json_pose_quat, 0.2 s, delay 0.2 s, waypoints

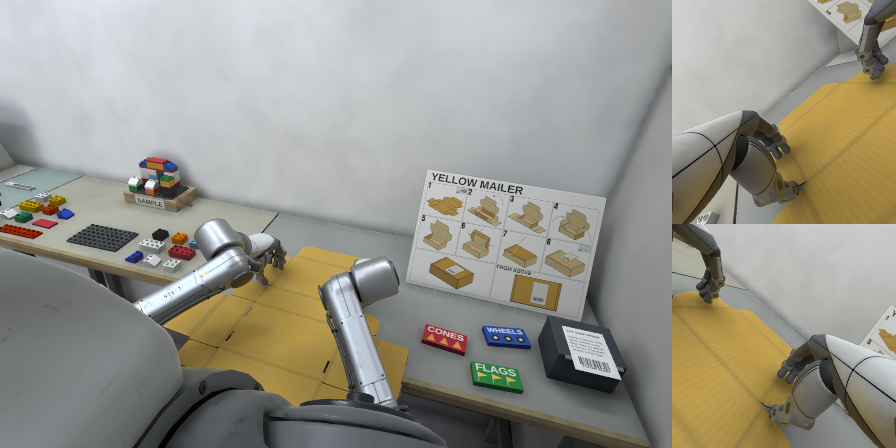R 720 -143 823, 24 5 -97, 95 20 24, 40, tips 14 23 134, 25 79 135, 6 79 136, -11 79 131. L 735 91 823, 24 -5 -97, -95 21 -24, 41, tips 14 -22 134, 25 -80 135, 6 -80 135, -11 -80 131. Base. Camera 4 -243 1437, 84 20 -50, 26 -96 6
{"right": {"position": [0.720, -0.143, 0.823], "rotation": [0.078, 0.627, 0.770, 0.092], "gripper": 0.040, "thumb": [0.014, 0.023, 0.134], "index": [0.025, 0.079, 0.135], "middle": [0.006, 0.079, 0.136], "ring": [-0.011, 0.079, 0.131]}, "left": {"position": [0.735, 0.091, 0.823], "rotation": [0.076, -0.621, 0.774, -0.095], "gripper": 0.041, "thumb": [0.014, -0.022, 0.134], "index": [0.025, -0.080, 0.135], "middle": [0.006, -0.080, 0.135], "ring": [-0.011, -0.080, 0.131]}, "base": [0.000, 0.000, 0.000]}

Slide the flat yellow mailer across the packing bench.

{"right": {"position": [0.680, -0.134, 0.848], "rotation": [0.081, 0.622, 0.773, 0.093], "gripper": 0.042, "thumb": [0.014, 0.022, 0.133], "index": [0.025, 0.079, 0.136], "middle": [0.006, 0.078, 0.135]}, "left": {"position": [0.713, 0.080, 0.843], "rotation": [0.065, -0.569, 0.816, -0.080], "gripper": 0.062, "thumb": [0.012, -0.009, 0.134], "index": [0.025, -0.088, 0.135], "middle": [0.006, -0.088, 0.135], "ring": [-0.011, -0.089, 0.131]}, "base": [0.000, 0.000, 0.001]}
